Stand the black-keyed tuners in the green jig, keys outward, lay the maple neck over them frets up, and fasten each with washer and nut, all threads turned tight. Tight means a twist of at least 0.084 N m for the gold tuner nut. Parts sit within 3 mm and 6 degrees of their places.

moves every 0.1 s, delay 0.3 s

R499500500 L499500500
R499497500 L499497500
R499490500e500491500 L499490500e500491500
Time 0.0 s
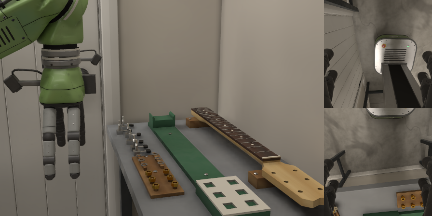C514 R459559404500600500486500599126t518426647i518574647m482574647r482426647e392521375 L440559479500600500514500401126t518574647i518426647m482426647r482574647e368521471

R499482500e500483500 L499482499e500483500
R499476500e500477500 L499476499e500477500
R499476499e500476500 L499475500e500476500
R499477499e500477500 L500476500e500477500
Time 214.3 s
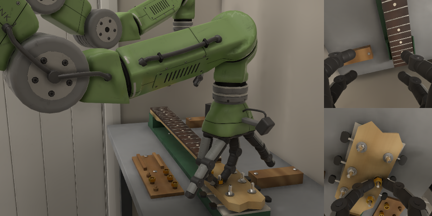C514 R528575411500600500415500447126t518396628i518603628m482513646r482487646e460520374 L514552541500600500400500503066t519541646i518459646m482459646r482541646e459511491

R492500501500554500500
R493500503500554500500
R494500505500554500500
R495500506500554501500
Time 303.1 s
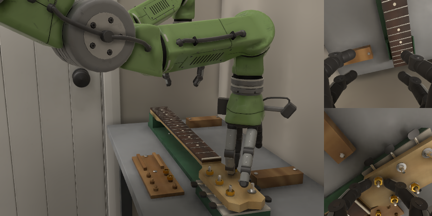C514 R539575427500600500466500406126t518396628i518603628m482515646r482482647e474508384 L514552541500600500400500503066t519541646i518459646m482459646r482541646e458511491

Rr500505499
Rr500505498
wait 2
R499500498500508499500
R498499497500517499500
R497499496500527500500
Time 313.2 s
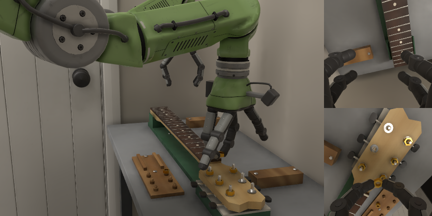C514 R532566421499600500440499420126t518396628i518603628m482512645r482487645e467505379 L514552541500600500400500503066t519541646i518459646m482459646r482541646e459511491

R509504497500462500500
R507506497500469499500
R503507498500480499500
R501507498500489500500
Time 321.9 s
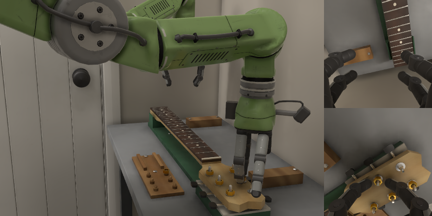C514 R541574417500600500477500403126t518396628i518603628m482518647r482482647e473505381 L514552541500600500400500503066t519541646i518459646m482459646r482541646e458511491

hold
R499501499m500499499
hold
Rm500496501r500504501
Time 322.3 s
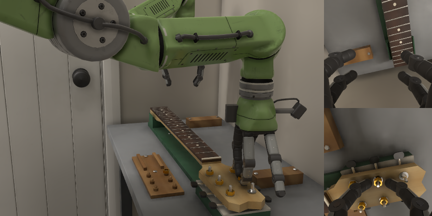C514 R541574418500600500504500400126t518396628i518603628m482518647r482482647e473504381 L514552541500600500400500503066t519541646i518459646m482459646r482541646e458511491

Rm500492497r500501500
Rm500492497r500508497
Rm500492497r500508497
Rm500492497
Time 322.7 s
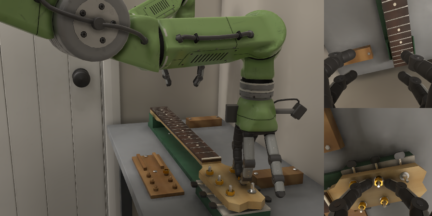C514 R541574418500600501504501400126t518396628i518603628m482516647r482484647e473504381 L514552541500600500400500503066t519541646i518459646m482459646r482541646e459511491

hold
Rr500506498
hold
hold
Rm500493497
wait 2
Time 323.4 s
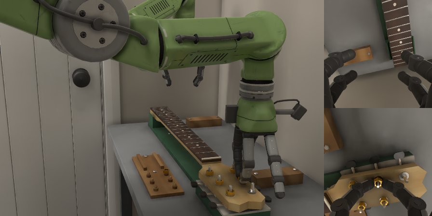C514 R541575418500600500504500400126t518396628i518603628m482512645r482487646e473504381 L514552541500600500400500503066t519541646i518459646m482459646r482541646e458511491

R499499498500508500500
R499499496500518500500
R499499495500529500500
R497499494500539500500
R496499493500547500500
R495499493500553500500
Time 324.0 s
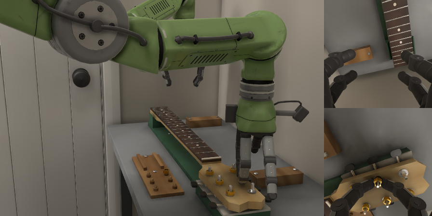C514 R541575417500600500485500401126t518396628i518603628m482512645r482487646e473505381 L514552541500600500400500503066t519541646i518459646m482459646r482541646e458511491

R493500494499555500500
R492500495499556500500
R491499497500556500500
R491499499500556500500
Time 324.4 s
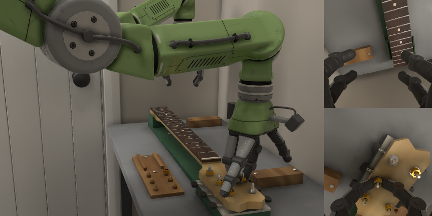C514 R540575414500600500422500437126t518396628i518603628m482512645r482487646e471508379 L514552541500600500400500503066t519541646i518459646m482459646r482541646e458511491

R491500500500556500500
R492499502500555500500e497503499
R493499503500556500500
R493500504501556500500
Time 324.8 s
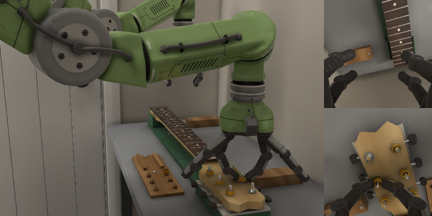C514 R536575414500600500400500507126t518396628i518603628m482512645r482487646e468511378 L514552541500600500400500503066t519541646i518459646m482459646r482541646e458511491

R495499506501556500500
R496499507500556500500
R498499507500556500500
R500499507501556500500
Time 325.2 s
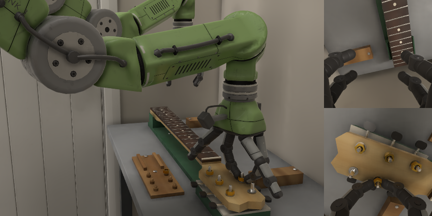C514 R533575416500600500449500586126t518396628i518603628m482512645r482487646e466514377 L514552541500600500400500503066t519541646i518459646m482459646r482541646e458511491

R501499506501556500500
R503499506500556500500
R504499505500556500500
R505499504500556500500
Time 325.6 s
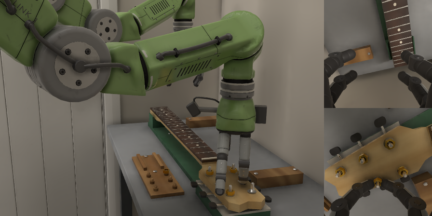C514 R533575419500600500531500595126t518396628i518603628m482512645r482487646e467517379 L514552541500600500400500503066t519541646i518459646m482459646r482541646e459511491

R506499502501556500500
R506499501501552499500
R504499500500532500500
R501499499500511500500
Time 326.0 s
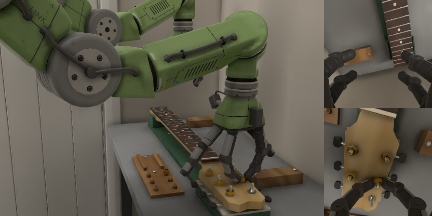C514 R535575422499600500592501539126t518396628i518603628m482512645r482487646e470519381 L514552541500600500400500503066t519541646i518459646m482459646r482541646e458511491

R499499499
hold
Rm500503499r500496499
hold
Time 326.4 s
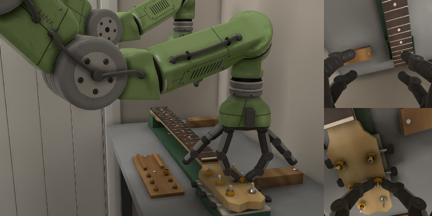C514 R537575422500600500600500500126t518396628i518603628m482512645r482487646e472520382 L514552541500600500400500503066t519541646i518459646m482459646r482541646e458511491

Rm500503499
Rm500504500r500496501
Rm500504501r500498501
Rm500502502
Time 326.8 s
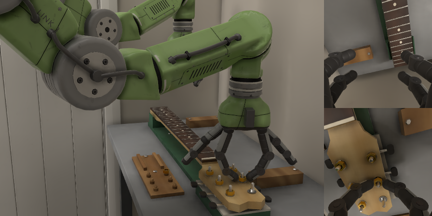C514 R537575422500600500600500501126t518396628i518603628m482514644r482484645e472520382 L514552541500600500400500503066t519541646i518459646m482459646r482541646e458511491

Rm500500501r500500501
Rm500500501
Rm500500501
Rr500501501
R499500499
Rr500501501
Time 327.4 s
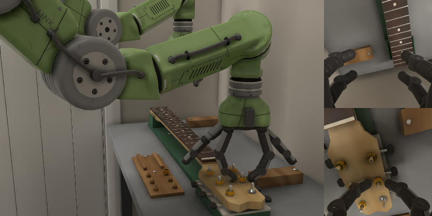C514 R537575422500600500600500501126t518396628i518603628m482518646r482482647e472520382 L514552541500600500400500503066t519541646i518459646m482459646r482541646e458511491

hold
R499500499500498500500
R498499499500489500500
R496497498500476500500r500499500e497494499
R494497497500461500500r500499499
R492498496501450500500
R492499495501446500500
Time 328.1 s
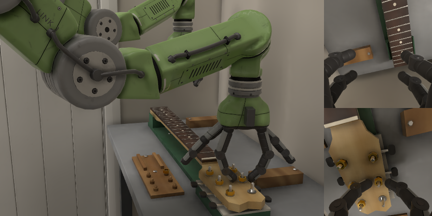C514 R537574422500600500600500508126t518396628i518603628m482518646r482483647e471520382 L514552541500600500400500503066t519541646i518459646m482459646r482541646e459511491

R493500493500445500500
R495500492500445500500
R497499492500445500500
R499499491500445500500e497491497
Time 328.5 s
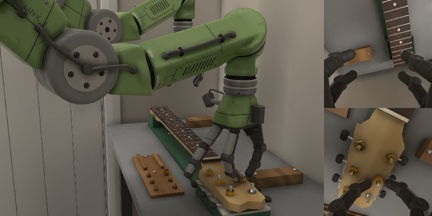C514 R534574421500600500571500570126t518396628i518603628m482518646r482482646e469518380 L514552541500600500400500503066t519541646i518459646m482459646r482541646e458511491

R500500491500445500500
R501500491500445500500
R502500492500445500500
R505499493500445500500
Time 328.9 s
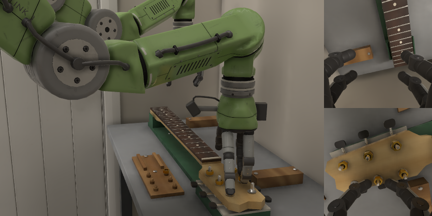C514 R533574418500600500495500600126t518396628i518603628m482518646r482482646e466515378 L514552541500600500400500503066t519541646i518459646m482459646r482541646e459511491

R506499494500445500500
R506500496500445500500
R507500497500445499500
R507499499500444499500e506490502
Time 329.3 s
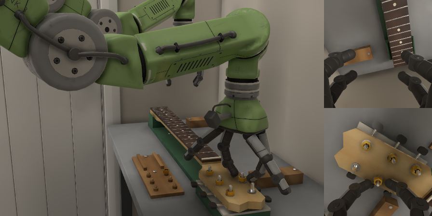C514 R534574415500600500422500562126t518396628i518603628m482518646r482482646e467512377 L514552541500600500400500503066t519541646i518459646m482459646r482541646e459511491

R507499501500444500500
R506499502500445500500
R505499503501445500500
R505499505501445500500
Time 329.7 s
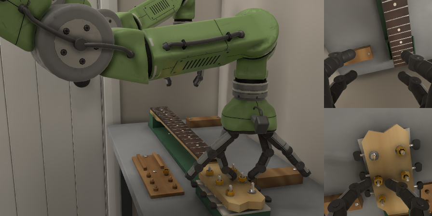C514 R538574414500600500401500483126t518396628i518603628m482518646r482482646e469509378 L514552541500600500400500503066t519541646i518459646m482459646r482541646e459511491

R503500506500445500500
R502499507500445499500
R500499507501444499500
R498500507501445500500e503491503
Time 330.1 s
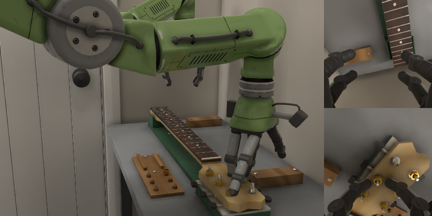C514 R540574415499600500448500415126t518396628i518603628m482518646r482482646e472506380 L514552541500600500400500503066t519541646i518459646m482459646r482541646e458511491

R497500506500449500500
R498501503500468500500
R499503500500489500500
R499502499
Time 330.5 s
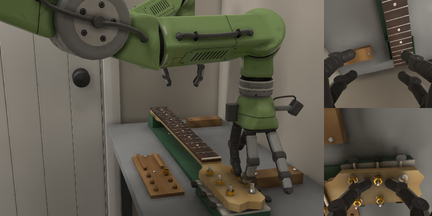C514 R541574419500600500519500402126t518396628i518603628m482518646r482482646e474503381 L514552541500600500400500503066t519541646i518459646m482459646r482541646e458511491

hold
hold
Rr500503501
Rm500498500r500508497
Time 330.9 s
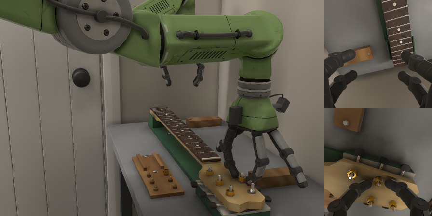C514 R541575420500600500555500417126t518396628i518603628m482518646r482482646e474502382 L514552541500600500400500503066t519541646i518459646m482459646r482541646e458511491

Rm500492497
Rr500507498
Rr500504501
Rr500508497
hold
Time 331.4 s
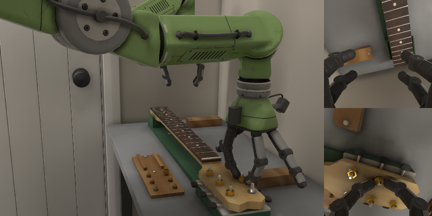C514 R540575420500600500555500416126t518396628i518603628m482514645r482487644e474502382 L514552541500600500400500503066t519541646i518459646m482459646r482541646e458511491

hold
Rm500496499
Rr500506497
hold
Rm500495498
R500499498500501500500
R500499498500508500500
R501500496500518500500
R501500494501529500500
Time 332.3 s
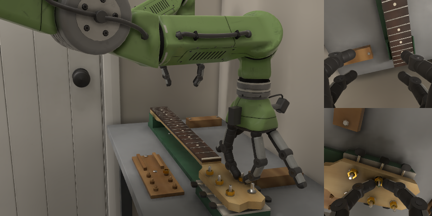C514 R540575420500600500555500416126t518396628i518603628m482514645r482488644e474502382 L514552541500600500400500503066t519541646i518459646m482459646r482541646e458511491

R501499493500539500500
R499499492500548500500
R498500491500553499500
R497500491500556500500
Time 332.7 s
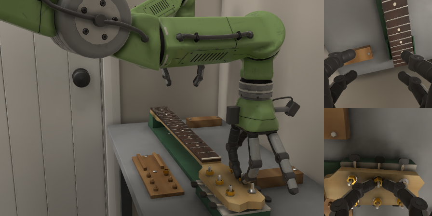C514 R541575419500600500523500403126t518396628i518603628m482513645r482488644e474503382 L514552541500600500400500503066t519541646i518459646m482459646r482541646e458511491

R495499491500557500500
R493499493500557500500
R492500494500557500500e495504497
R491500496500556500500
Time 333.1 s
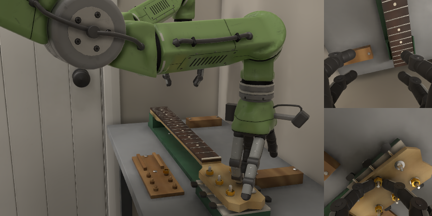C514 R540575416500600500445500417126t518396628i518603628m482513645r482488644e472506380 L514552541500600500400500503066t519541646i518459646m482459646r482541646e458511491

R491499497500557500500
R491500499500557501500
R491500501500557501500
R492499503500557500500
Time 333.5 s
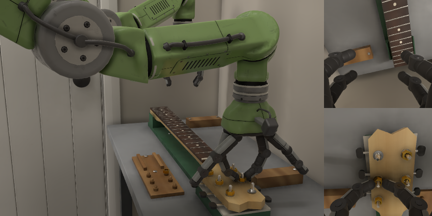C514 R537575414501600500401501489126t518396628i518603628m482513645r482488644e469509378 L514552541500600500400500503066t519541646i518459646m482459646r482541646e458511491

R493499504500556500500
R494500506500557500500
R495500507500557500500
R497499507500557500500
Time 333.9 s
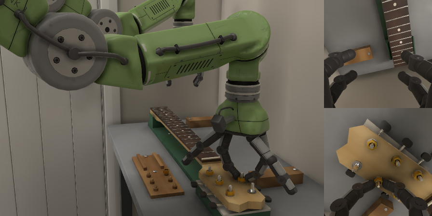C514 R534575415500600500427500569126t518396628i518603628m482513645r482488644e466513377 L514552541500600500400500503066t519541646i518459646m482459646r482541646e458511491

R499500508501557500500
R501500508501557500500
R503499507500556500500
R504499505500557500500e508501505
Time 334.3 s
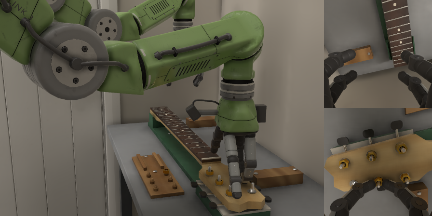C514 R533575418500600499506501600126t518396628i518603628m482514645r482488644e466516378 L514552541500600500400500503066t519541646i518459646m482459646r482541646e458511491

R505499504501557500500
R507500503501557500500
R507500502500553500500
R504499500500533500500
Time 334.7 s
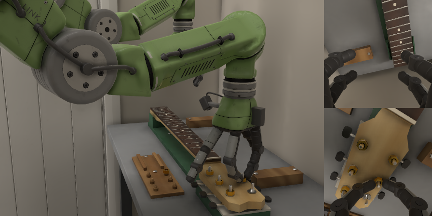C514 R534575421500600500580500560126t518396628i518603628m482514645r482489644e469518380 L514552541500600500400500503066t519541646i518459646m482459646r482541646e458511491

hold
hold
hold
Rm500503499r500497499
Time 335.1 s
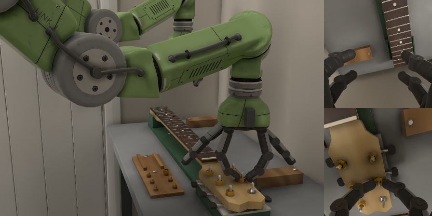C514 R537575422499600500600501502126t518396628i518603628m482514645r482489644e472519382 L514552541500600500400500503066t519541646i518459646m482459646r482541646e458511491

hold
Rm500503499r500497499
Rm500505500r500496499
Rm500503502r500494502
Rm500500502r500498502
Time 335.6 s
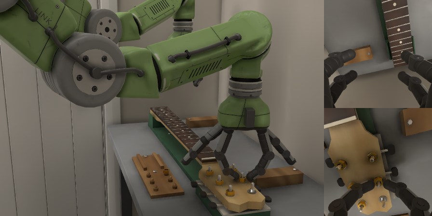C514 R537575422500600500600500502126t518396628i518603628m482516644r482486643e471519382 L514552541500600500400500503066t519541646i518459646m482459646r482541646e458511491

Rm500498501r500501501
Rm500499501r500502501
Rr500500501
Rr500500501
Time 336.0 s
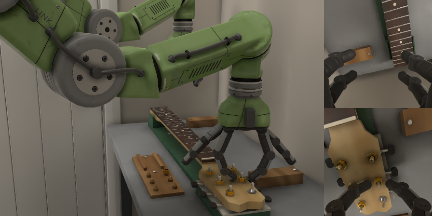C514 R537575422500600500600500503126t518397628i518603628m482519646r482482644e471519382 L514552541500600500400500503066t519541646i518459646m482459646r482541646e458511491

Rr500499502
hold
R499499499500498500500r500499501
R497498499500488500500r500498501
R496496499500476500500r500497501
R494497497500461499500r500499500
R492499496501449500500
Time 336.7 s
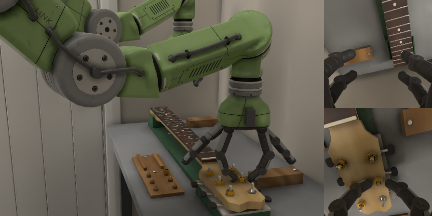C514 R537575422500600500600500503126t518396628i518603628m482518646r482483646e472519382 L514552541500600500400500503066t519541646i518459646m482459646r482541646e458511491

R492499494500444500500
R494499493500443500500r500501500e495492496
R495500492500444500500e496491496
R497500491500444500500
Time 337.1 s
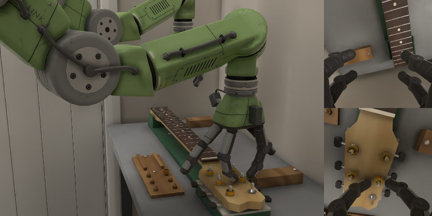C514 R535574422500600500588500547126t518396628i518603628m482518646r482481647e469518380 L514552541500600500400500503066t519541646i518459646m482459646r482541646e458511491

R499500491500443500500
R500499491500443500500
R502499492500443500500
R504500492500443500500
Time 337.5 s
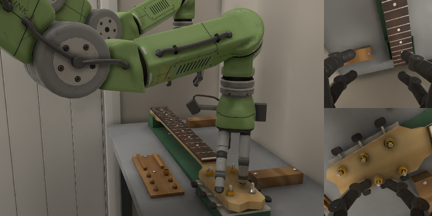C514 R533574418500600500511500599126t518396628i518603628m482518646r482482647e466515378 L514552541500600500400500503066t519541646i518459646m482459646r482541646e459511491

R505500493500443500500
R506499495500443500500e505490501
R507499496500444500500e506489502
R507499497500444499500
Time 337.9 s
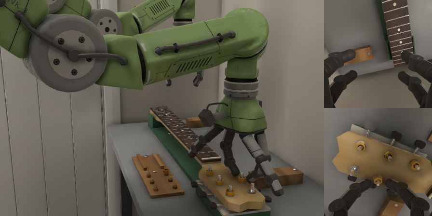C514 R534574415500600500431500572126t518396628i518603628m482518646r482482647e466513377 L514552541500600500400500503066t519541646i518459646m482459646r482541646e459511491

R507499500500443499500
R507499502500443500500
R506500503500444500500
R506499504500443499500
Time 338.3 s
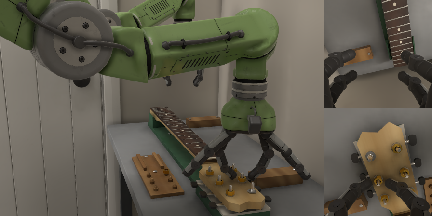C514 R537574414500600500400500494126t518396628i518603628m482518646r482482647e469509378 L514552541500600500400500503066t519541646i518459646m482459646r482541646e459511491

R504499506500443500500
R502499507501444500500
R501499507501444500500e504490504
R498500507500443500500
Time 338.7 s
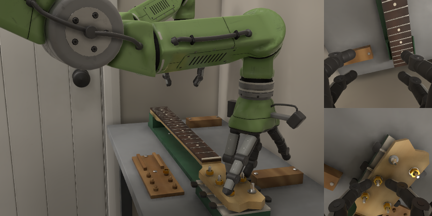C514 R540574415500600500440500420126t518396628i518603628m482518646r482482647e472506380 L514552541500600500400500503066t519541646i518459646m482459646r482541646e458511491

R497499507500443500500
R496500506501447500500
R497502503501468500500
R498503500500489500500
